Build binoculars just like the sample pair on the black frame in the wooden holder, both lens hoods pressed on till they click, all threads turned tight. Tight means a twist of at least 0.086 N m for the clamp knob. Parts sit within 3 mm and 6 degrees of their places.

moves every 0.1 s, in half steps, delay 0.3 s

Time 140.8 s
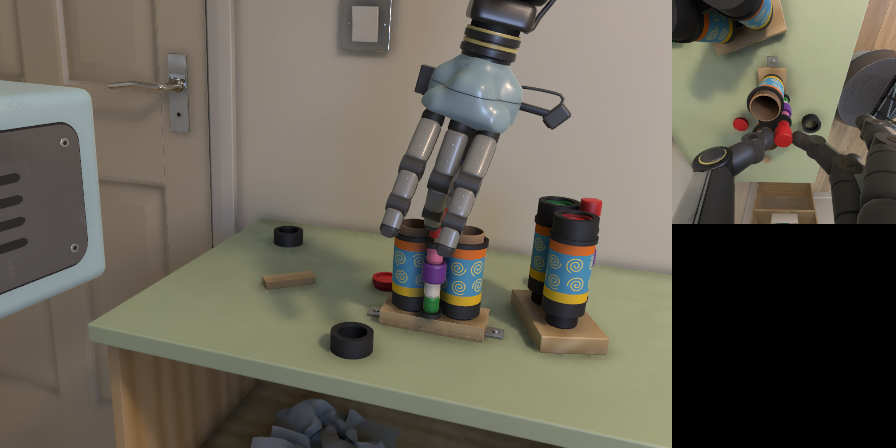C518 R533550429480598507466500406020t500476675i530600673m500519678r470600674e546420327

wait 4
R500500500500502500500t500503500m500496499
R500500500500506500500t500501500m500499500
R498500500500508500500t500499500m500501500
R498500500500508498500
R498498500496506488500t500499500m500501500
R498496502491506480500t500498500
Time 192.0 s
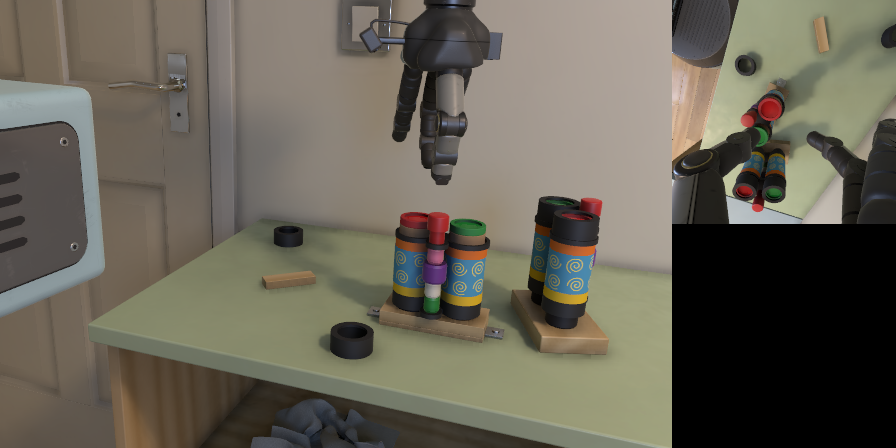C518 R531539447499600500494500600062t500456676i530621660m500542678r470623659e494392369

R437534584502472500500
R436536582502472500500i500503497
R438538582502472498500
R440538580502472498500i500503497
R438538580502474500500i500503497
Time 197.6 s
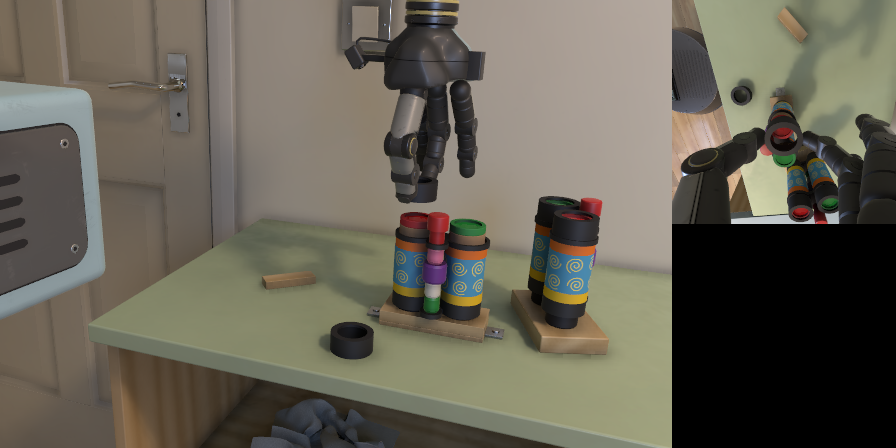C518 R528544438499600501547499588045t500464676i530601674m500533678r470601673e487389371

hold
hold
R500504500502500500500t500508498i500502499m500486496r500502500
R500508500t500521494i500504497m500468488r500504498
R502508498502500500500t500534487i500503498m500450475r500502499
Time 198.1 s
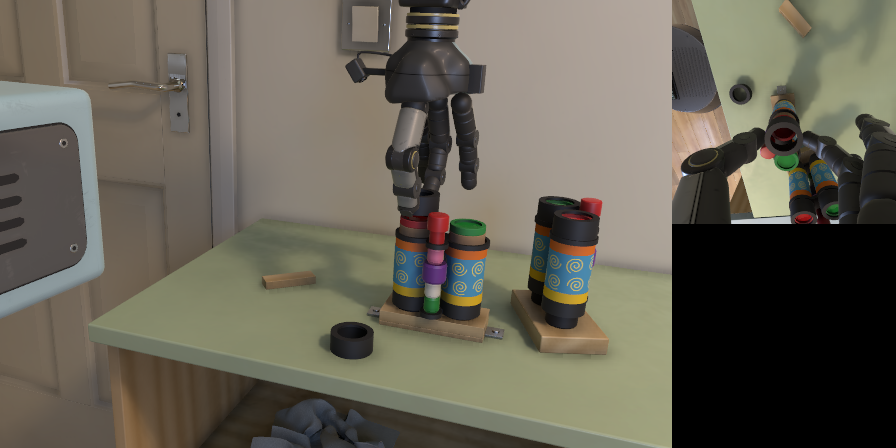C518 R528547438500600500547500588045t500464676i530601674m500533678r470601673e488391373

R502508500t500540483i500498501m500444468r500497501
R500508500t500540483i500495503m500443468r500495503
R500510500i500494503r500494503
R500514500i500495503r500495503
R500518500i500496502r500496502
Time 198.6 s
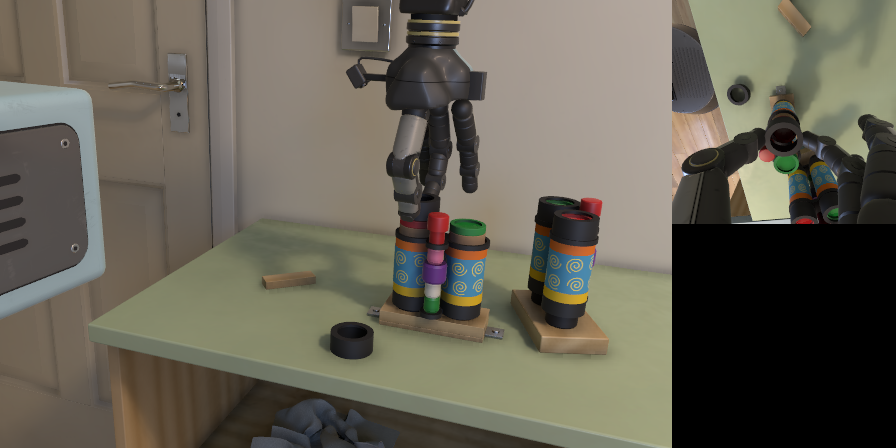C518 R528549438500600502547498588042t500466675i530602673m500531677r470602673e489392373

R500518500
R500516500
R500516500
R500518500
R500520500
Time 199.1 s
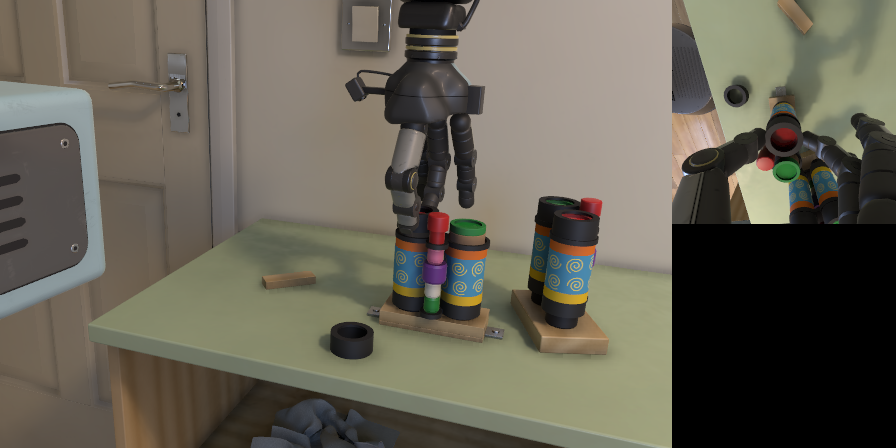C518 R528553438500600502547499588042t500466675i530596676m500532677r470596676e490394375

R500524500
R500524500
hold
hold
R500520500
R500518500
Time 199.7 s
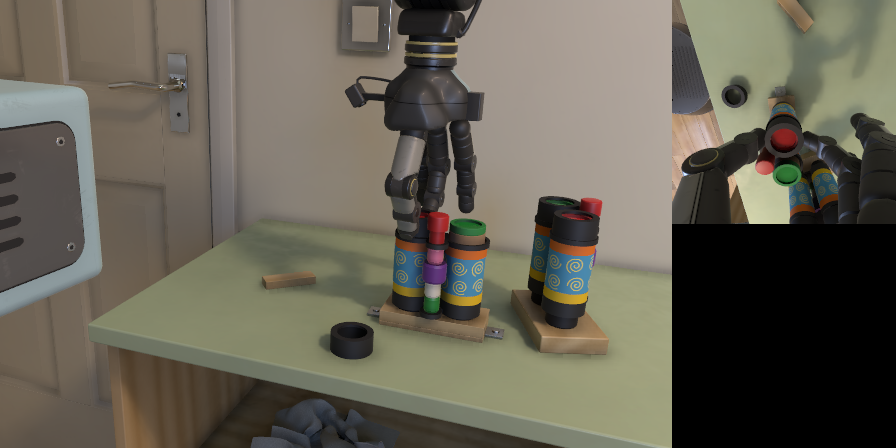C518 R528554438500600502547498588041t500467675i530595676m500532677r470596676e491395376

R500526500
R500532500
R498532500
R498530500i500499500m500444470r500499500
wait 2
R498520500t500521494m500469490
R498512500t500499500m500499501
R500506500m500499500
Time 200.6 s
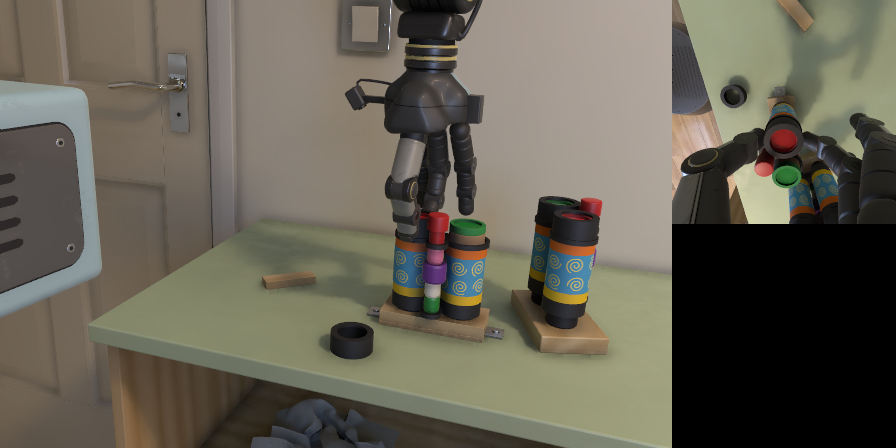C518 R528555438501600502547498588041t500466675i530594676m500531676r470594676e491396376

R500502498m500499500
Rt500501500m500499500
R498500500t500500499m500500499
Rt500496500i500502499m500504500r500502499
Rt500494500i500516492m500506500r500516492
Rt500494501i500520489m500507501r500520489
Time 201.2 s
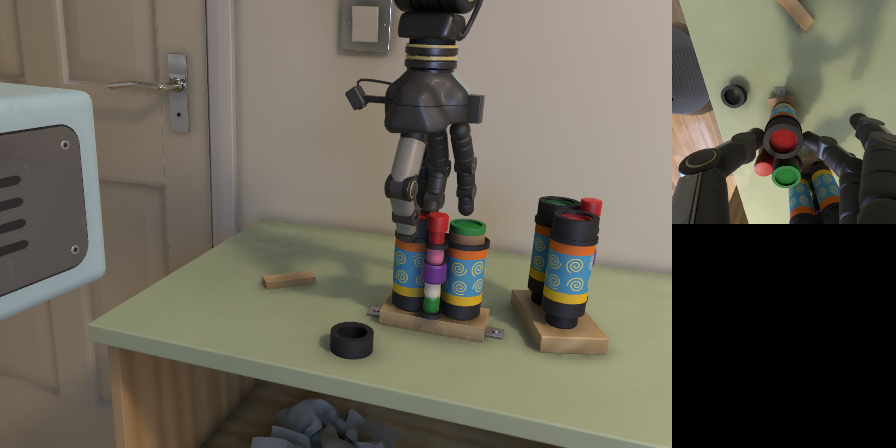C518 R528555438500600502547498588046t500463675i530594676m500533677r470594676e491395376

Rt500497501i500516490m500504501r500516490
R500498498i500515489r500515489
R500486498i500512491r500511491
R500470500t500498500m500502500r500508493
R500450500
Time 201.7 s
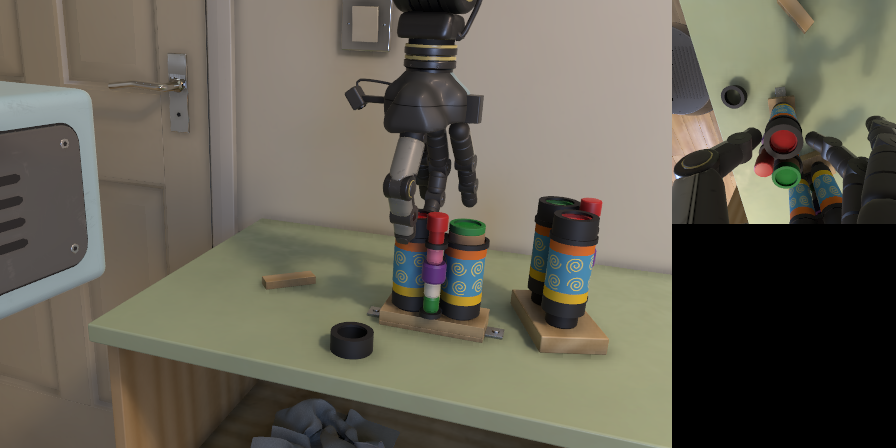C518 R528555438500600502547498588059t500458675i530612667m500540678r470612667e491395376

R500438500i500501499r500502498
R492444490500496500500r500502499
R483460482500492500500
R469486467498482500500
R455508453498474500500
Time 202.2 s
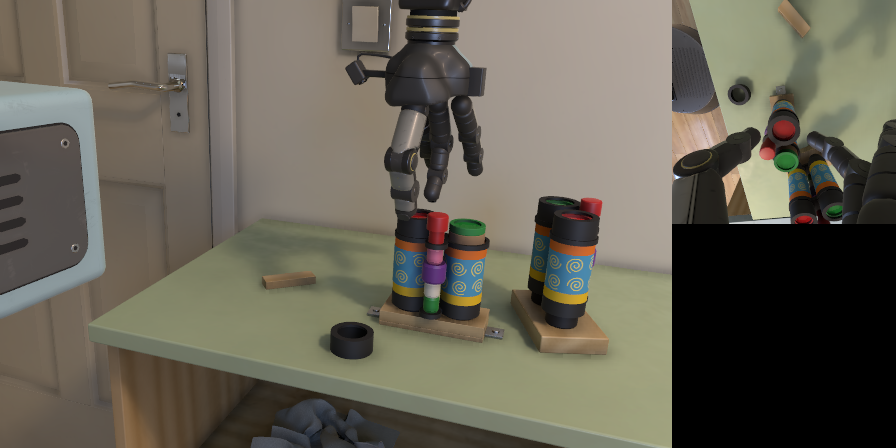C518 R528546438500600502547498588062t500456676i530624658m500542678r470623657e488390372

R446528446500468502500
R444544444500466502500
R450558447498464500500
R459568455498462500500
R467580467500462500500
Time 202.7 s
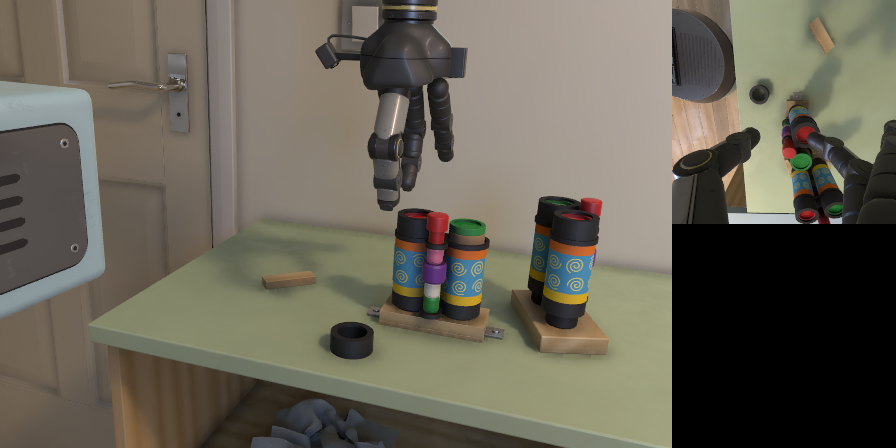C518 R519543428500600502530498595063t500456676i530625657m500542678r470625657e485384365

R479586477500466500500
R488584488498472500500
R492576494498478500500
R498558496500486500500
R500538498
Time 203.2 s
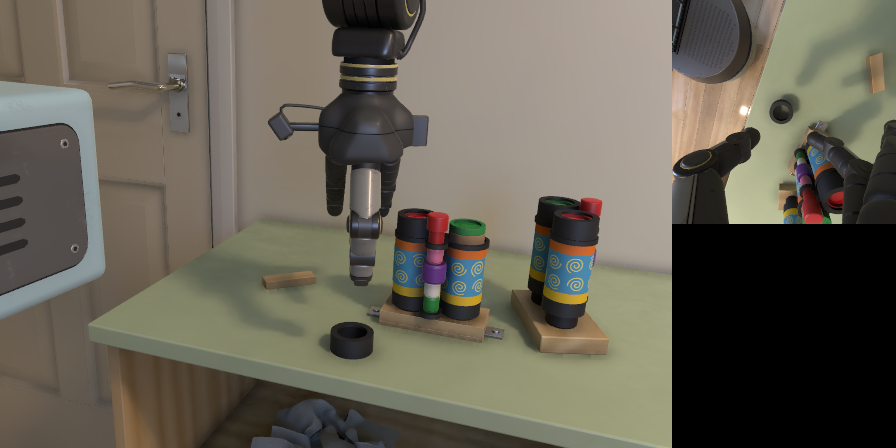C518 R509562418500600501497499600063t500456676i530625657m500542678r470625657e490390370

R500518500
hold
hold
hold
R500508500
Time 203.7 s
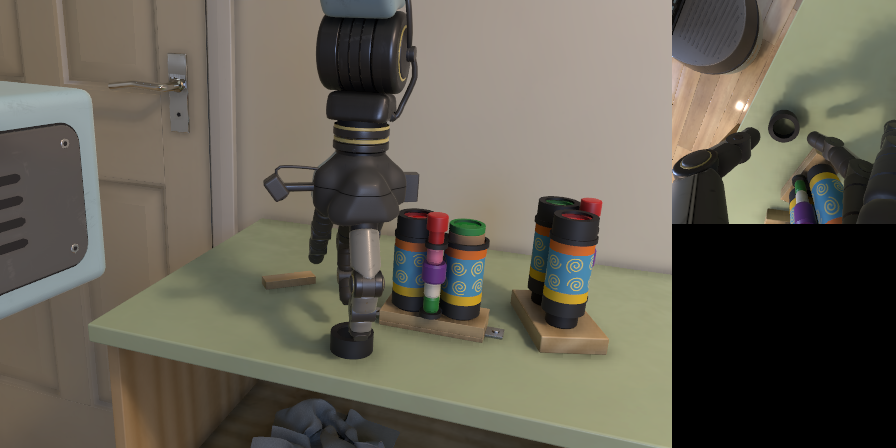C518 R509576417500600501486499599063t500456676i530625657m500542678r470625657e494399378

R500516500
R500524500
R500528500
R500528500
R500524500t500501500m500499500
R500514500t500505500m500496500
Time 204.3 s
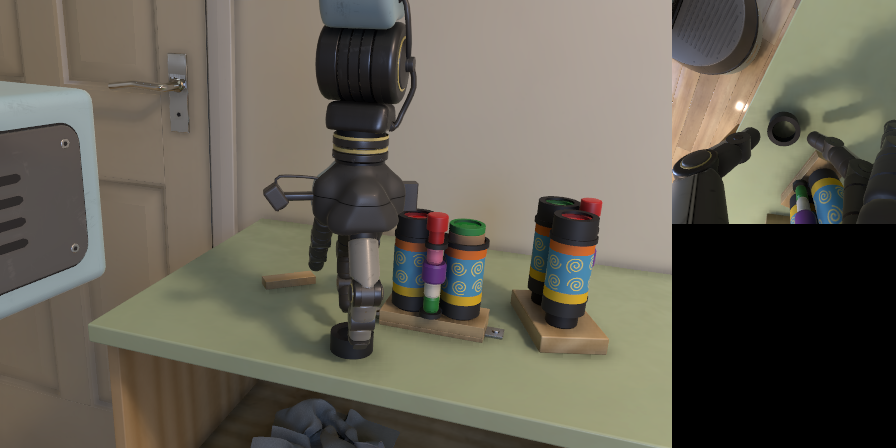C518 R509579417500600501486499599063t500456676i530625657m500542678r470625657e495401380

R500508500
Rt500505500m500495500
Rt500505500m500496500
Rt500505500m500495500
Rt500505500m500496500
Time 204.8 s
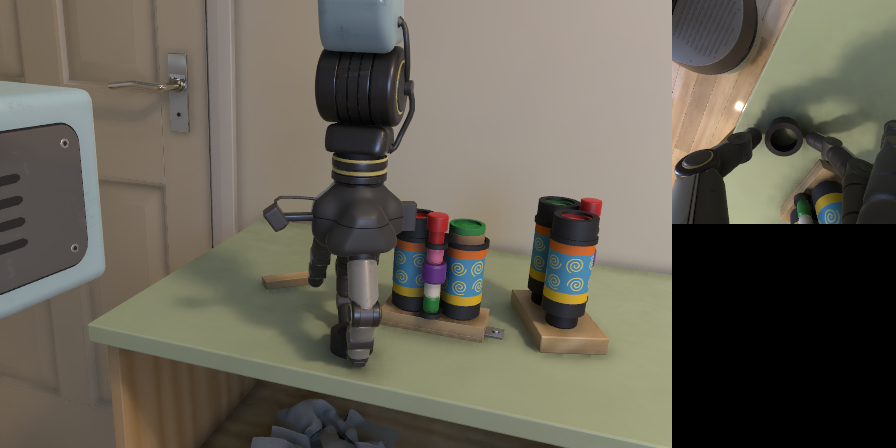C518 R509584417500600501486499599057t500459676i530625657m500539678r470625657e496405383

Rt500505500m500496500
Rt500501500m500499500
R500498500t500503499i500497502m500494499r500498502
R500486500t500504499i500493506m500492498r500493506
R500468500t500505499i500493506m500491498r500491508
R500446500i500492506r500491507
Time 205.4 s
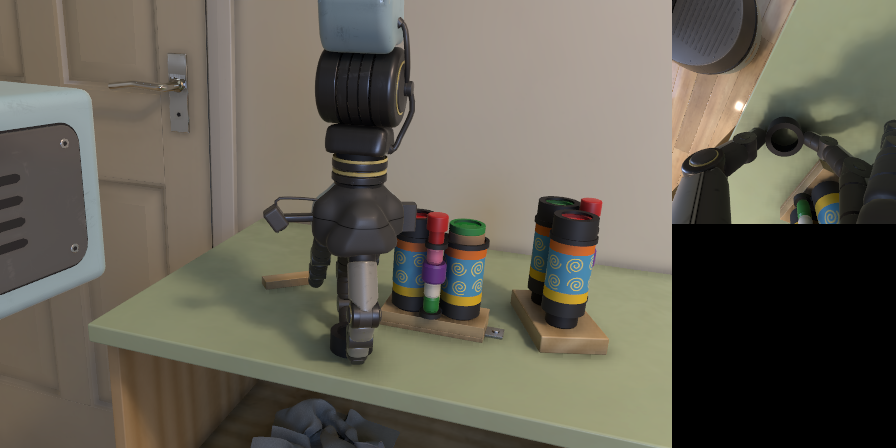C518 R509584417500600501486499599047t500465676i530625657m500535678r470625657e496405383

R502428500i500492506r500492506
R508412502i500492506m500493499r500494504
R512402506i500492505r500494504
R522400509i500493504r500494504
R534404515r500494504
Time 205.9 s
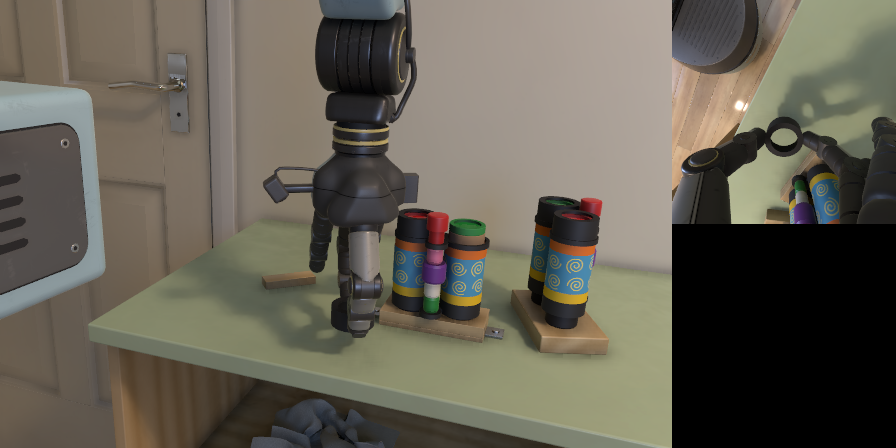C518 R509574417500600501486499599045t500465676i530614665m500533678r470614666e493397377

R555414522i500495503
R569428532i500495503
R581448538
R589464539
R587482537
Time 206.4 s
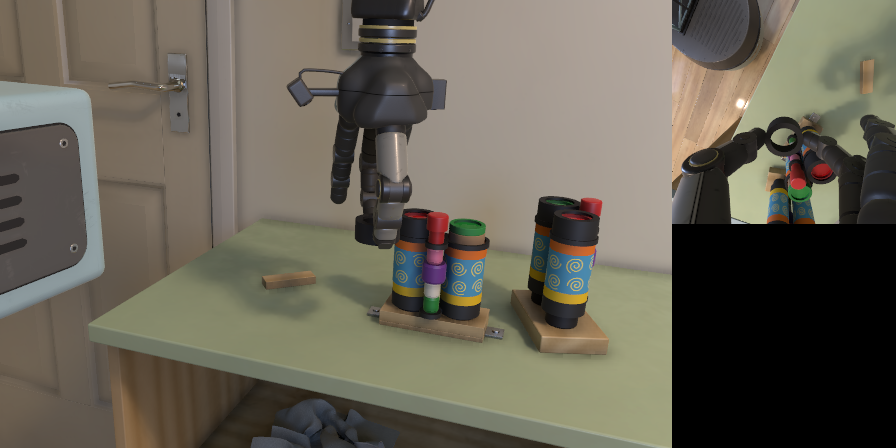C518 R516548420500600501486499599045t500465676i530605671m500533678r470605671e490384361

R579498534
R559516524
R537530517
R516534508
R506530502
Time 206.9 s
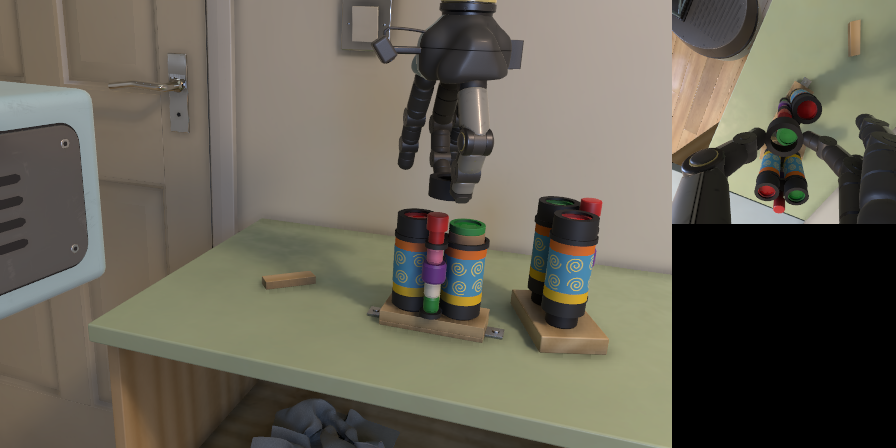C518 R538540430499600500486500599045t500465676i530601674m500533678r470605672e499388360

R500518500
hold
hold
hold
R500504500t500514497i500503498m500478494r500502498
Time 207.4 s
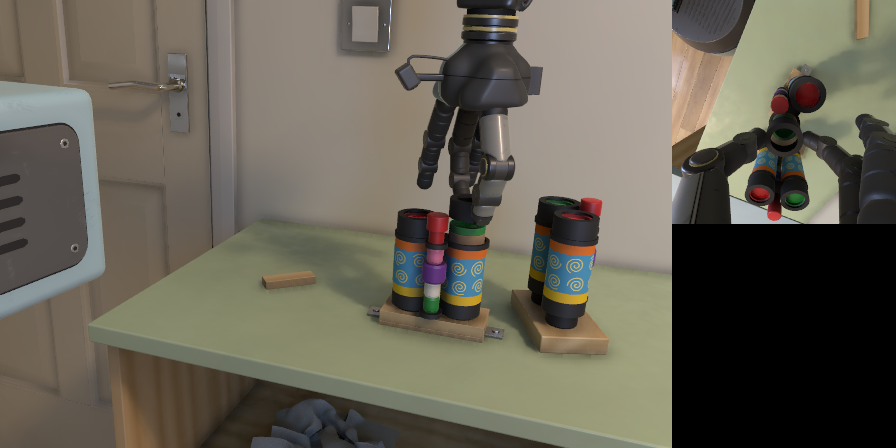C518 R543547432500600500486499599045t500465676i530601674m500533678r470605672e504394364

R498510500502500502500t500527491i500504497m500459483
R498512500t500540483i500501499m500444469r500499500
R500512498i500496502r500494503
R500514500t500540482i500494503m500443468r500492504
R500516500i500494503r500493504
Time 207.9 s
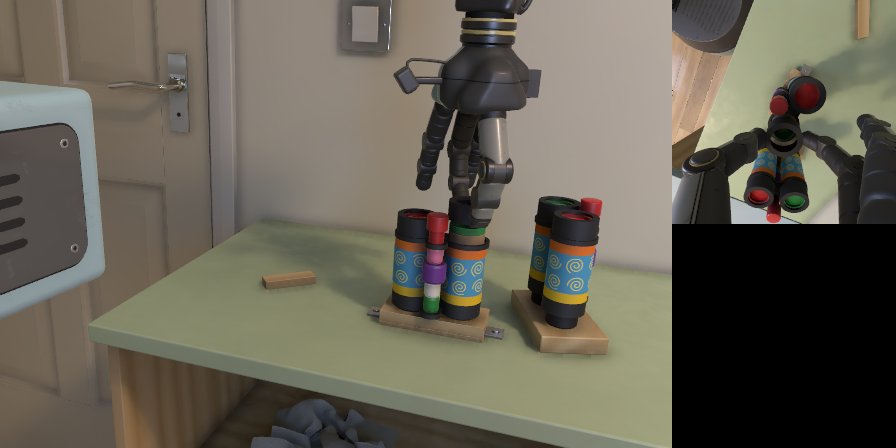C518 R542548433499600501486499599043t500466676i530603672m500532678r470605671e504394364

R500518500t500539483i500496502r500495503
R500520500
R500522500
R500526500
R498528500i500498501r500499500
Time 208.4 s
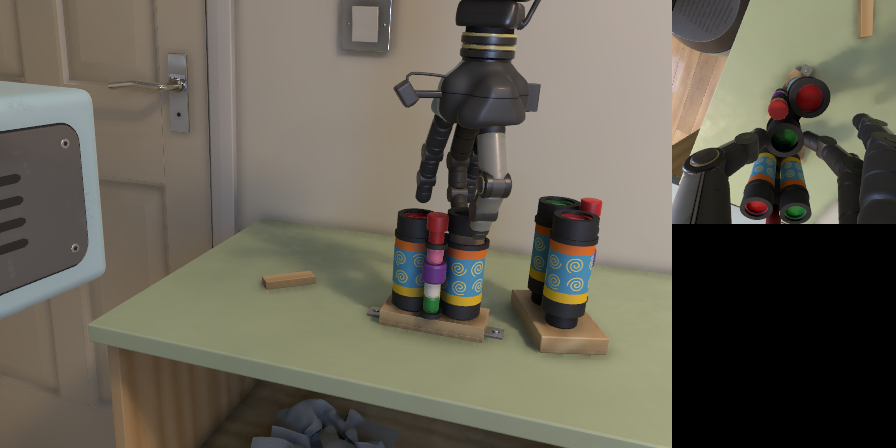C518 R542552433499600502486498599041t500467675i530597675m500532678r470597675e506397365

R498534500
R498534500498500500500
R498532500
hold
hold
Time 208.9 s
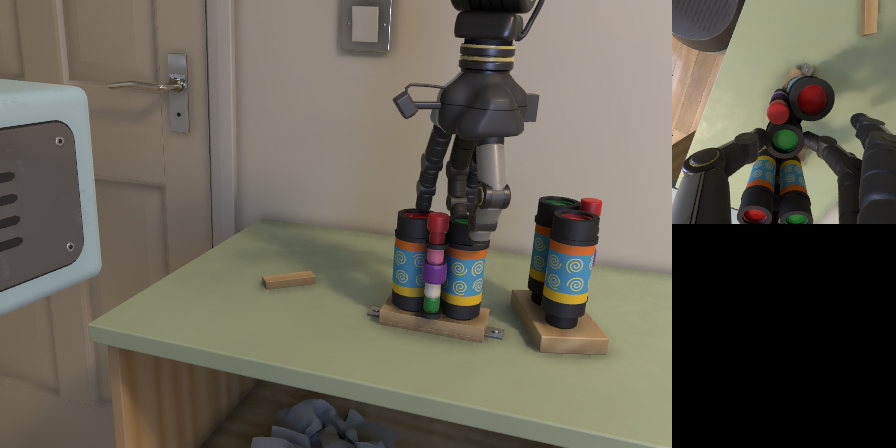C518 R543555433500600502486498599041t500467675i530595676m500532677r470595676e506398367

R498520498t500521494m500468490
R498512498t500501500m500499501
R498506498t500499500m500499500
R498502498m500499500
Rt500499500m500499500
Rm500499500
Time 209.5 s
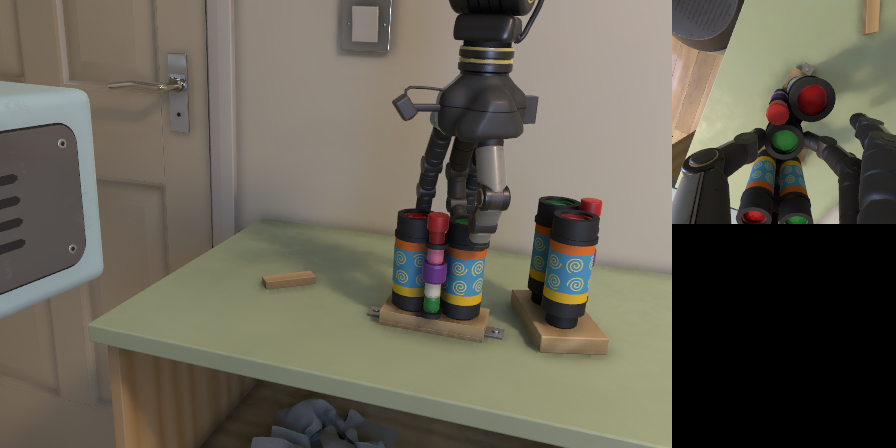C518 R543555433500600502486498599043t500466675i530595676m500533677r470595676e506398367

Rt500496500i500502499m500503500r500502499
Rt500493500i500515492m500506500r500515492
R500500500t500493500i500520489m500507500r500517491
Rt500496501i500520488m500503501r500516490
R500498500t500499501i500516489r500515489
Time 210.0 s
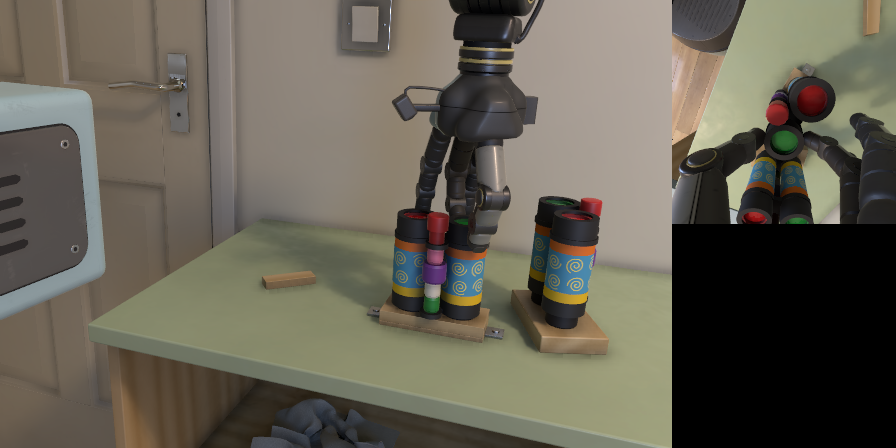C518 R542555433499600501486499599048t500463675i530595676m500535677r470595676e506398367

R500492500i500510492r500513490
R500486500i500506495
R500476500i500504496r500504496
R500468500t500498500m500502500
R500456500t500495500i500503497m500505500r500501499
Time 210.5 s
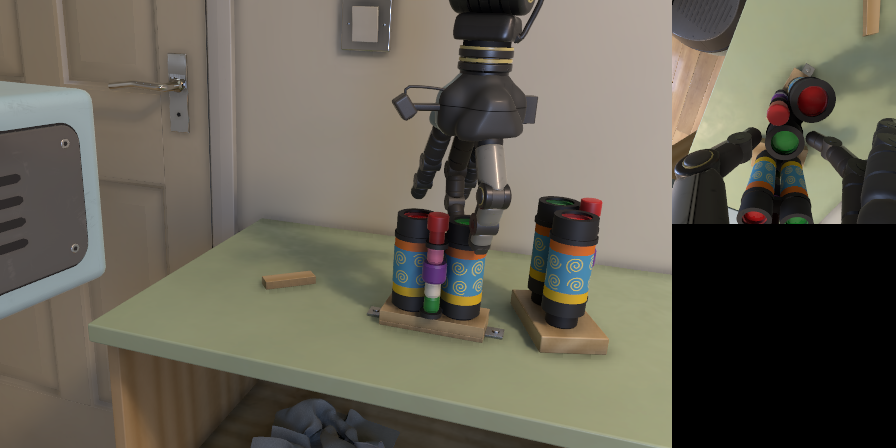C518 R542555433499600501486499599059t500458676i530621661m500540678r470620661e506398367

R502452500t500492500i500503497m500508500
R506454502500502500500t500489500m500510500
R512460502t500488500m500511500
R522470501500504500500t500488500m500512500
R534476503500506500500t500488500i500503497m500512500
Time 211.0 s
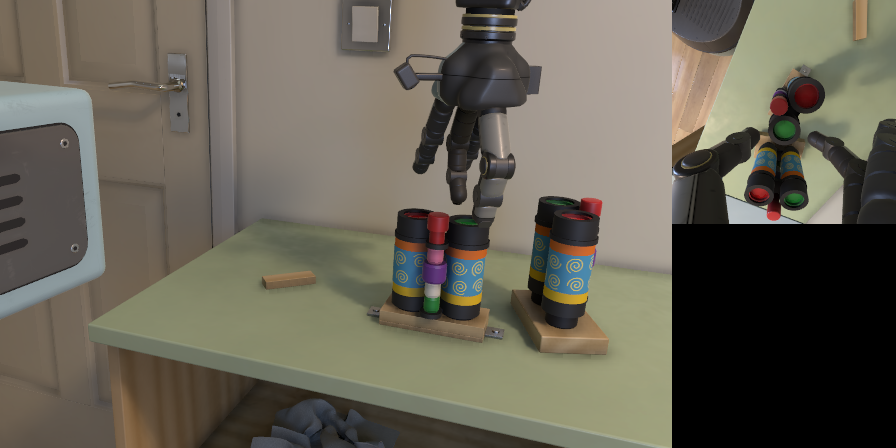C518 R543545433500600501486499599067t500454676i530621660m500544678r470625657e503393363

R546484505500508500500t500488500m500512500
R556488504500508500500t500488500m500511500
R564494504500508500500t500487500i500503497m500511500
R568498504498510500500m500508500
R564502506498510500500i500503497
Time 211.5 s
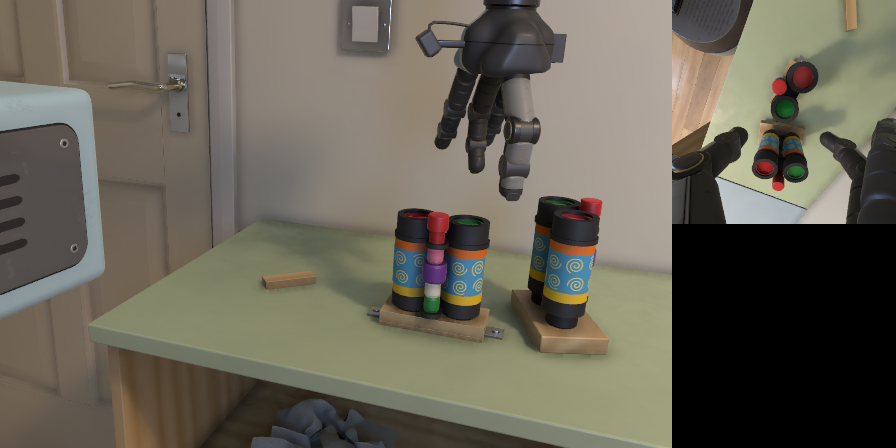C518 R550538433500600502490498600101t500437676i530620661m500562679r470625657e503391360

R558502506500508500500i500503497m500502499
R548504503500506498500i500506494
R540508501502506498500
R526512501
R518514501
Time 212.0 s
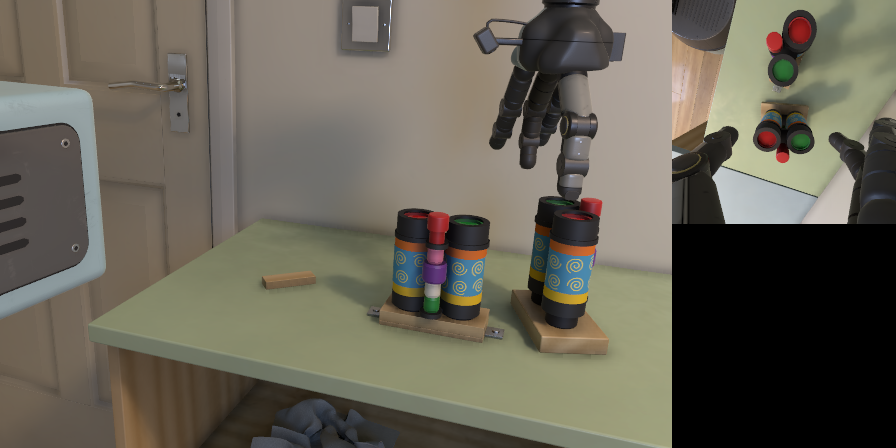C518 R566537435499600501498499600124t500425676i530618663m500573679r470624657e511398362

R506514502
R500514502
R498508500
hold
hold
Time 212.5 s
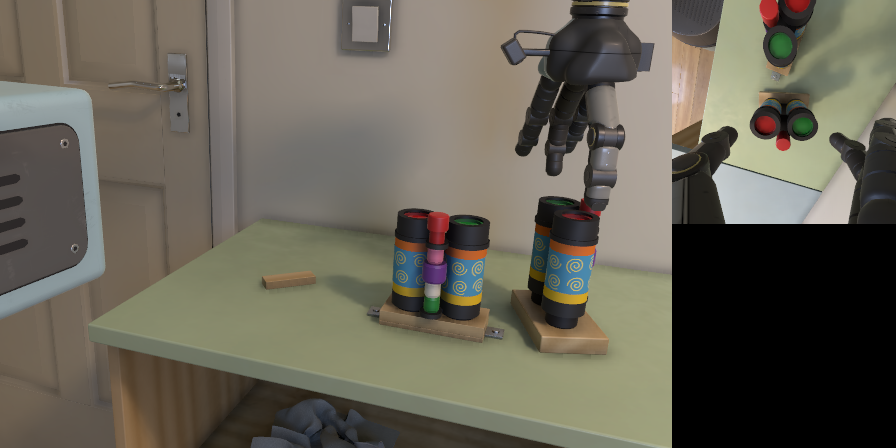C518 R573540435500600501501499600125t500425676i530619662m500573678r470624657e514402363

hold
R500508500
R500518500
R500528500
R500532500
R500532500498498500500
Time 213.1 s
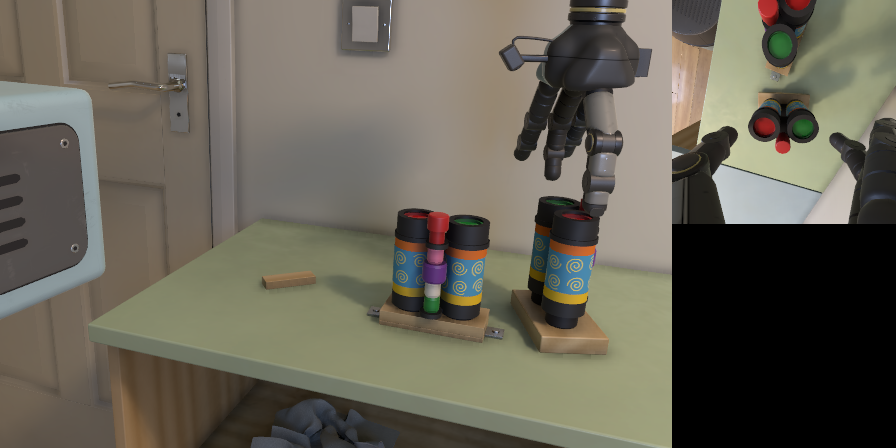C518 R573541435500600501501499600125t500425676i530619662m500573678r470624657e515403363

R500528500t500502499m500497500
R500518500t500506499m500494500
R500508498t500509500m500491501
Rt500510500m500490500
Rt500508500m500489500
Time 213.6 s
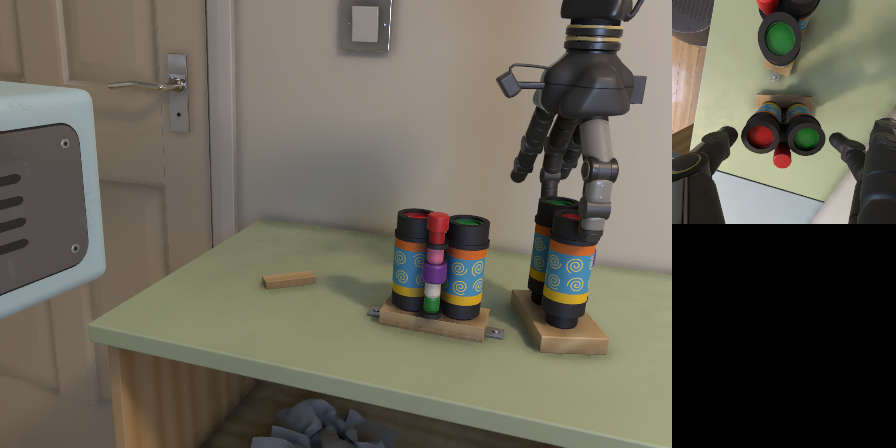C518 R573549436500600500500500600124t500425676i530619662m500573678r470624657e517407366

Rt500496500m500499500
R500500500t500503501i500504496m500488501r500497503
Rt500512502i500501500m500476500r500493506
Rt500519501i500497503m500468498r500493506
Rt500519501i500494505r500492506
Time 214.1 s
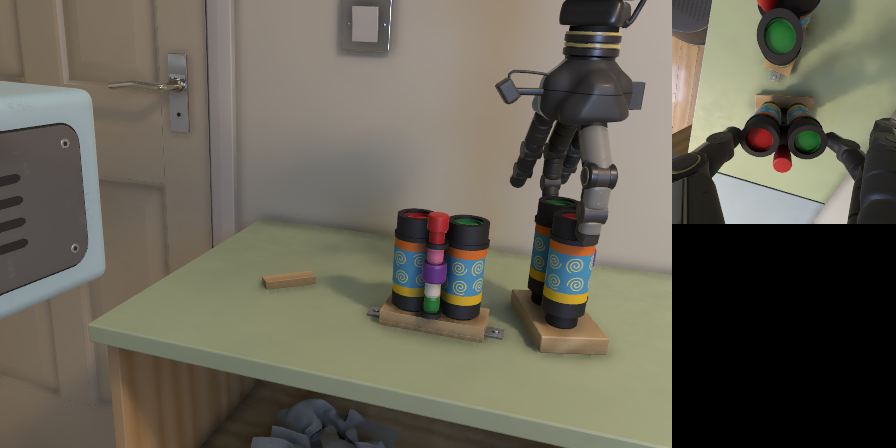C518 R573550436500600500500500600110t500431676i530619662m500565678r470624657e517408366

Rt500523500i500492506m500466497r500492506
Rr500492506
Ri500496503r500492505
Rr500492505
Rr500493504
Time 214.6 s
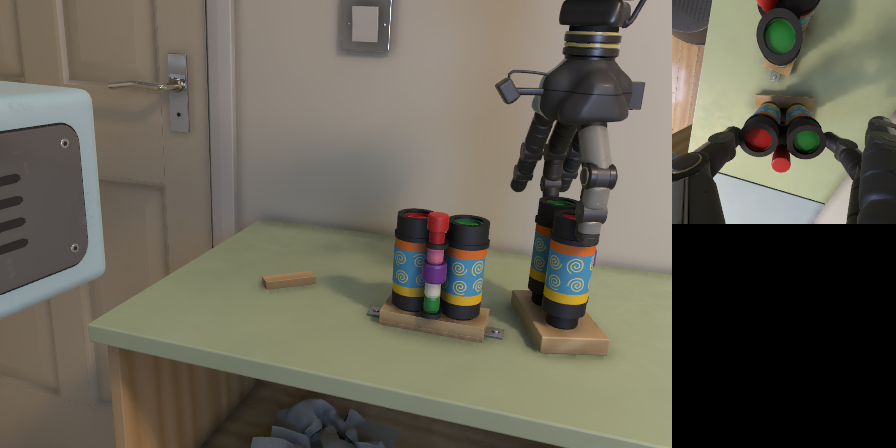C518 R573550436500600500500500600106t500432676i530611668m500562678r470613666e517408366

R500496498r500492504
R500490500
R498480502i500499500r500494503
R496472508r500494503
R491470518
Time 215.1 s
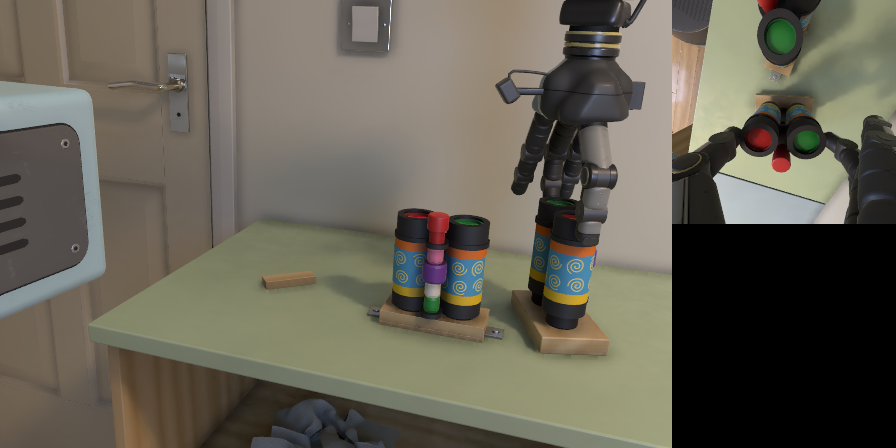C518 R573550435500600500500500600106t500432676i530609670m500562678r470601673e517408366

R485470530i500495503r500497501
R475476545i500493504
R470482557
R464490567
R462494573i500497501
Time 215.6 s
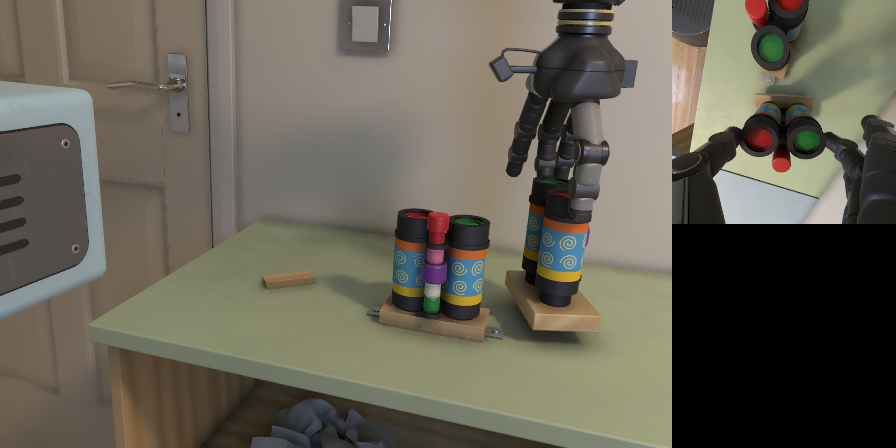C518 R570544440500600500500500600106t500433676i530605672m500562678r470594676e514405366

R460498575
R460504573i500497501
R464508567i500497501
R470512555
R477518541
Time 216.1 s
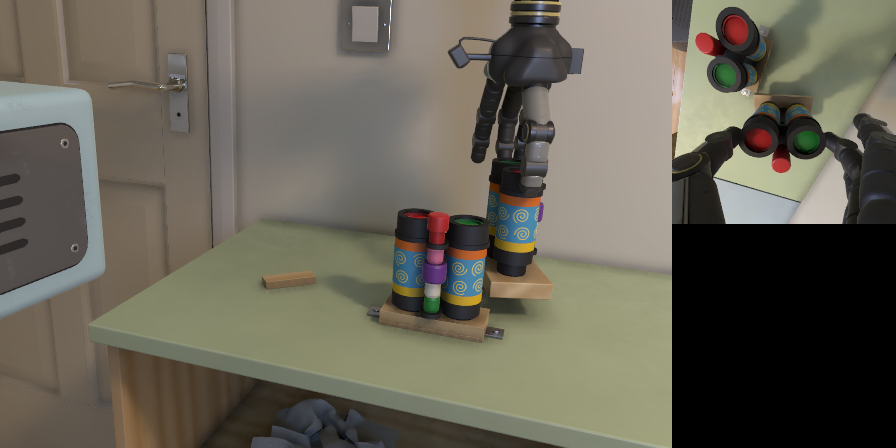C518 R560542458500600500500500600106t500432676i530598675m500562678r470594676e509409376

R483520531
R491520518
R494516510
R498512504
R498510500502498500500
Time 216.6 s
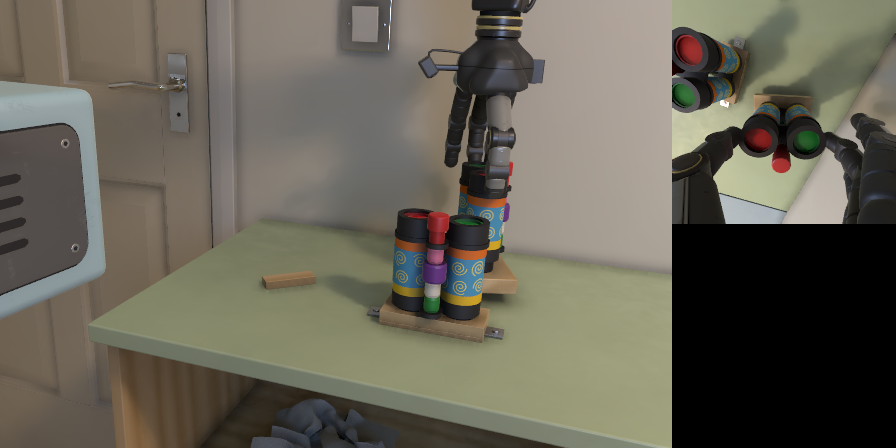C518 R554547470500600500500500600106t500432676i530595676m500562678r470594676e506416384

R500506500
R500504498500500500500t500517500i500499500m500474498
Rt500506500i500499500m500491500
Rt500499500i500501500m500501500
Ri500501500
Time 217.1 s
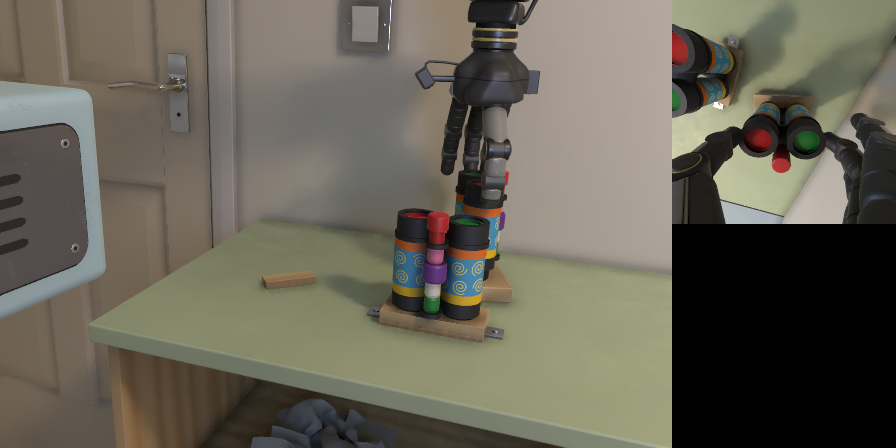C518 R553550471500600501499499600106t500432676i530595676m500562678r470594676e507418386

Rt500499500
Rm500501500
Rt500498501m500503500
Rt500498501
Rt500498501
Rt500498500i500507497m500502500r500507497
Rt500497500i500517491m500506500r500518490
